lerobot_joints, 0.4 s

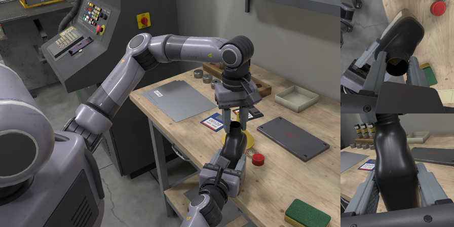R joints 78 -18 -92 60 -41 2 -60, 435 341 135, 18 98 -9, 98 -18 0, 56. L joints -37 127 50 87 -61 97 -45, 441 375 220, -1 -1 -100, 93 36 -1, 33. Torso joints 358. Camera 492 -291 712, -27 79 -55, 96 26 -10
{"right_j1.pos": 78.0, "right_j2.pos": -18.0, "right_j3.pos": -92.1, "right_j4.pos": 59.7, "right_j5.pos": -41.0, "right_j6.pos": 1.7, "right_j7.pos": -59.6, "right_grip.pos": 59, "left_j1.pos": -37.0, "left_j2.pos": 127.3, "left_j3.pos": 49.6, "left_j4.pos": 86.5, "left_j5.pos": -60.8, "left_j6.pos": 97.3, "left_j7.pos": -44.6, "left_grip.pos": 35, "t1.pos": 357.7}

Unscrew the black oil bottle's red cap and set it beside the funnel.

{"right_j1.pos": 77.9, "right_j2.pos": -17.9, "right_j3.pos": -91.9, "right_j4.pos": 59.7, "right_j5.pos": -40.9, "right_j6.pos": 1.7, "right_j7.pos": -59.5, "right_grip.pos": 98, "left_j1.pos": -36.8, "left_j2.pos": 127.2, "left_j3.pos": 49.6, "left_j4.pos": 86.8, "left_j5.pos": -60.7, "left_j6.pos": 97.5, "left_j7.pos": -44.5, "left_grip.pos": 29, "t1.pos": 357.7}
